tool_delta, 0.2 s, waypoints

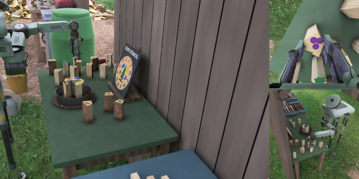R -426 663 1868, 0 100 0, 85 0 -52, 41. Base. Camera 775, 2 44 90, 100 -4 0

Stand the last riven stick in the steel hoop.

R500500478500501501494 B500500500
